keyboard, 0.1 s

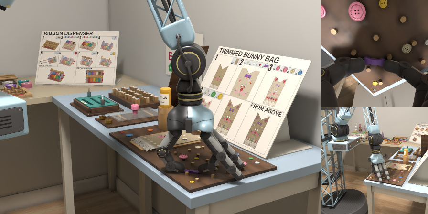R 78 421 965, 4 100 -1, 99 -4 -14, 31, tips 0 -29 158, 30 120 161, 0 26 160, -30 115 165. Base. Camera 426, 0 26 97, 100 0 0

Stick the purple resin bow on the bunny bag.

> x4
